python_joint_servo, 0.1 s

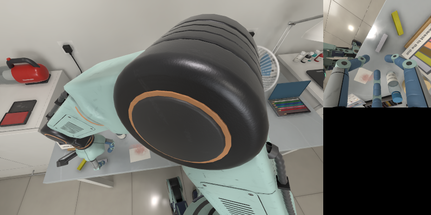R joints -57 24 105 -13 47 65, 243 402 77, -2 -1 -100, 100 0 -2, 41, tips 0 -28 147, 25 14 147, -25 14 147. Torso joints 147. Base. Head -10 56. Camera 54 198 635, 55 -10 -83, -17 -98 0
arm.servo_j([-0.996, 0.420, 1.826, -0.218, 0.812, 1.141])
arm.gripper.move(0.041)
arm.move_thumb(0.000, -0.028, 0.147)
arm.move_index(0.025, 0.014, 0.147)
arm.move_middle(-0.025, 0.014, 0.147)
torso.move(0.147)
base.move(0.000, 0.000, 0.000)
head.move(-0.176, 0.976)

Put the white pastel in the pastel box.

arm.servo_j([-1.015, 0.471, 1.734, -0.222, 0.847, 1.089])
arm.move_thumb(0.000, -0.029, 0.147)
arm.move_index(0.024, 0.014, 0.147)
